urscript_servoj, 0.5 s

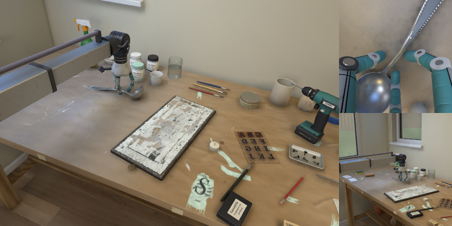R joints 49 268 268 0 -90 -11, 685 -742 826, -1 0 -100, 79 -62 0, 37, tips 0 -27 147, 23 13 147, -23 13 147. Torso joints 592. Camera -300 -514 1439, 72 -36 -60, -40 -91 7
servoj([0.8616, 0.268, 0.268, -0.0070, -1.5710, -0.1942])
rq_move(188)
set_thumb([0.000, -0.027, 0.147])
set_index([0.023, 0.013, 0.147])
set_middle([-0.023, 0.013, 0.147])
set_torso([0.592])

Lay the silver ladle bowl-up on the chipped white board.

rq_move(219)
set_thumb([0.000, -0.018, 0.147])
set_index([0.015, 0.008, 0.147])
set_middle([-0.014, 0.008, 0.147])
